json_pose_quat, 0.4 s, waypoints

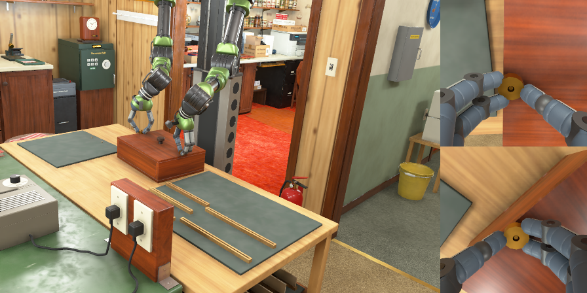R 514 48 110, 0 0 -100, -62 78 0, 14, tips 0 -15 144, 12 16 146, -12 15 146. L 578 326 110, 0 -1 -100, -30 -95 1, 13, tips 0 15 144, 12 -18 146, -12 -11 145. Base. Camera 1782 1246 675, -80 -50 -34, -55 83 9
{"right": {"position": [0.514, 0.048, 0.110], "rotation": [0.000, 0.328, -0.945, 0.000], "gripper": 0.014, "thumb": [0.000, -0.015, 0.144], "index": [0.012, 0.016, 0.146], "middle": [-0.012, 0.015, 0.146]}, "left": {"position": [0.578, 0.326, 0.110], "rotation": [0.004, 0.989, -0.150, -0.001], "gripper": 0.013, "thumb": [0.000, 0.015, 0.144], "index": [0.012, -0.018, 0.146], "middle": [-0.012, -0.011, 0.145]}, "base": [0.000, 0.000, 0.000]}

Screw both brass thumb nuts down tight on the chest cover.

{"right": {"position": [0.514, 0.049, 0.110], "rotation": [0.000, 0.320, -0.948, 0.001], "gripper": 0.000, "thumb": [0.000, 0.004, 0.135], "index": [0.012, -0.001, 0.139], "middle": [-0.012, -0.002, 0.138]}, "left": {"position": [0.581, 0.325, 0.110], "rotation": [0.003, 0.987, -0.160, -0.002], "gripper": 0.012, "thumb": [0.000, 0.017, 0.144]}}
